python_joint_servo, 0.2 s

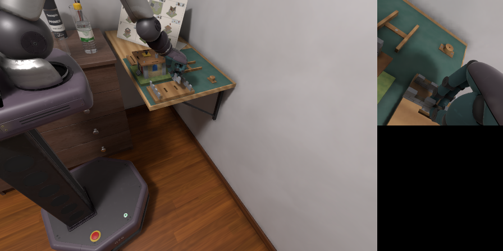R joints -15 32 -24 126 -36 -18 49, 493 -19 874, 2 8 -100, 98 -18 0, 2, tips 15 37 124, 24 54 126, 6 54 125, -9 40 58, -21 41 53. Torso joints 681. Base. Camera 68 -573 1293, 48 49 -73, 77 -63 9
arm.servo_j([-0.268, 0.564, -0.413, 2.207, -0.624, -0.316, 0.862])
arm.gripper.move(0.002)
arm.move_thumb(0.015, 0.037, 0.124)
arm.move_index(0.024, 0.054, 0.126)
arm.move_middle(0.006, 0.054, 0.125)
arm.move_ring(-0.009, 0.040, 0.058)
arm.move_little(-0.021, 0.041, 0.053)
torso.move(0.681)
base.move(0.000, 0.000, 0.000)

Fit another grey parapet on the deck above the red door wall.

arm.servo_j([-0.446, 0.384, -0.454, 2.261, -0.544, -0.138, 0.860])
arm.gripper.move(0.000)
arm.move_thumb(0.016, 0.048, 0.121)
arm.move_index(0.022, 0.048, 0.124)
arm.move_middle(0.005, 0.051, 0.123)
arm.move_ring(-0.010, 0.041, 0.057)
arm.move_little(-0.021, 0.042, 0.051)
